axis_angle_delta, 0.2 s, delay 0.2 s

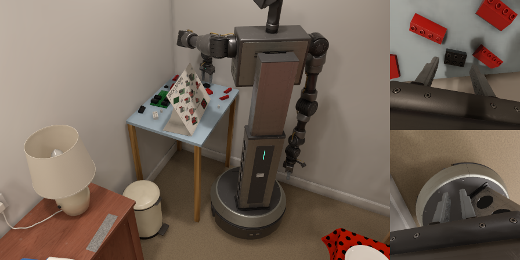R -71 -235 451, -16 0 -99, -89 43 15, 20. L 542 271 861, 0 1 -100, 75 67 1, 61. Base. Camera -1472 482 2042, 77 -5 -63, -6 -100 0

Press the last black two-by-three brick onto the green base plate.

right position: 0.0 0.0 0.0
left position: 0.1 -0.1 -0.8; rotation: -0.95 -0.06 -0.32 0.4
base: 0.0 0.0 0.0
